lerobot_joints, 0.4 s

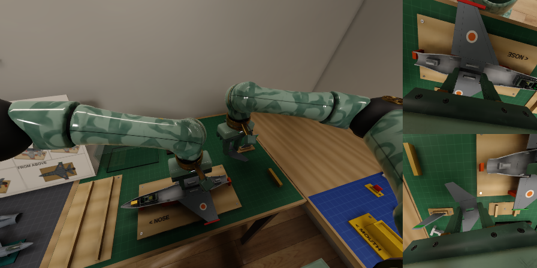R joints 95 49 -87 110 121 -109 86, 484 -221 892, 0 1 -100, -17 98 1, 35. L joints 110 1 -108 98 120 -84 119, 409 -57 862, 0 -1 -100, -1 100 -1, 49. Torso joints 248. Base. Camera 185 -23 1287, 70 -20 -68, -28 -96 0
{"right_j1.pos": 95.3, "right_j2.pos": 49.4, "right_j3.pos": -86.6, "right_j4.pos": 110.5, "right_j5.pos": 120.5, "right_j6.pos": -108.9, "right_j7.pos": 85.9, "right_grip.pos": 32, "left_j1.pos": 109.9, "left_j2.pos": 1.0, "left_j3.pos": -108.2, "left_j4.pos": 98.1, "left_j5.pos": 120.2, "left_j6.pos": -84.0, "left_j7.pos": 119.5, "left_grip.pos": 45, "t1.pos": 247.7, "forward.pos": 0.0, "left.pos": 0.0, "turn_left.pos": 0.0}

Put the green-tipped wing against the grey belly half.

{"right_j1.pos": 95.4, "right_j2.pos": 49.4, "right_j3.pos": -86.6, "right_j4.pos": 110.5, "right_j5.pos": 120.6, "right_j6.pos": -108.9, "right_j7.pos": 85.9, "right_grip.pos": 29, "left_j1.pos": 109.9, "left_j2.pos": 1.1, "left_j3.pos": -108.2, "left_j4.pos": 98.1, "left_j5.pos": 120.3, "left_j6.pos": -84.0, "left_j7.pos": 119.4, "left_grip.pos": 58, "t1.pos": 247.7, "forward.pos": 0.0, "left.pos": -0.1, "turn_left.pos": 0.0}
